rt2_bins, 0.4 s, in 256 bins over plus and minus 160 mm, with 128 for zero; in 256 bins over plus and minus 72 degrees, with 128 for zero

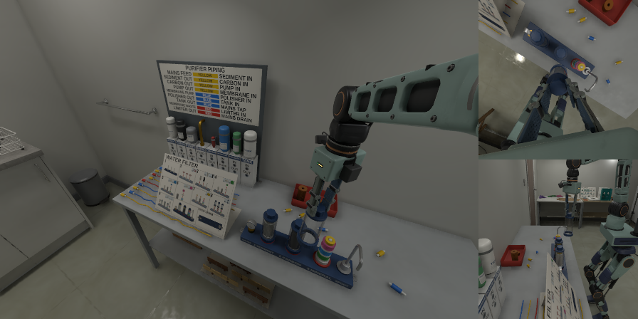R 405 126 362, 0 1 -100, 74 -67 -1, 36. Base. Camera 0 174 740, 75 37 -55, 44 -90 0

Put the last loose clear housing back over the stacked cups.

0 150 103 137 127 128 208 216 128 128 128
